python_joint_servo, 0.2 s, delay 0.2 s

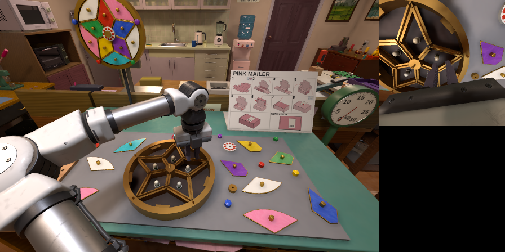R joints -67 109 75 118 66 93 105, 638 23 949, 0 0 -100, 35 -94 0, 19. Torso joints 533. Base. Head 4 35. Camera 257 6 1342, 82 6 -57, 7 -100 0
arm.servo_j([-1.168, 1.903, 1.316, 2.068, 1.160, 1.621, 1.833])
arm.gripper.move(0.019)
torso.move(0.533)
base.move(0.000, 0.000, 0.000)
head.move(0.069, 0.610)

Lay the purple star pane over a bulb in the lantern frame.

arm.servo_j([-0.907, 1.929, 1.340, 1.991, 1.154, 1.621, 1.806])
arm.gripper.move(0.024)
